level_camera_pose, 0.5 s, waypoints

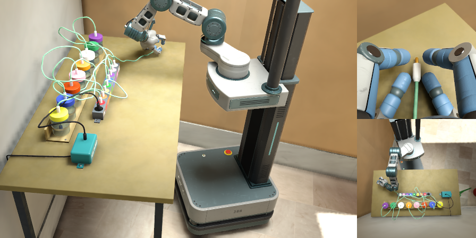R -46 1018 1978, 46 59 66, 34 57 -75, 31, tips 0 -25 158, 25 0 158, 0 25 157, -25 0 157. Base. Camera 1049, 4 61 79, 100 -6 0
R488754745546559566534557425031t500500500i500500500m500500500r500500500 B500500500

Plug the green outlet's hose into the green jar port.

R489756745545560566534557425031
